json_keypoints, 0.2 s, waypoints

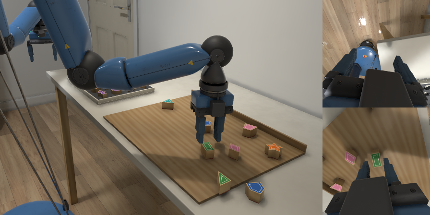R 357 -540 65, 0 0 -100, -86 52 0, 37. L 355 447 68, 0 0 -100, 87 -50 0, 94. Base. Camera -227 -974 462, 63 66 -41, 73 -68 2
{"right": {"points": [356.7, -540.5, 184.6, 381.2, -554.7, 64.6, 332.3, -525.2, 64.7]}, "left": {"points": [355.3, 447.0, 188.3, 404.9, 418.7, 68.3, 305.9, 475.3, 68.2]}, "base": [0.0, 0.0, 0.000]}

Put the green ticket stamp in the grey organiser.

{"right": {"points": [356.8, -540.6, 179.3, 381.3, -554.8, 59.3, 332.4, -525.2, 59.4]}, "base": [0.1, 0.1, 0.000]}
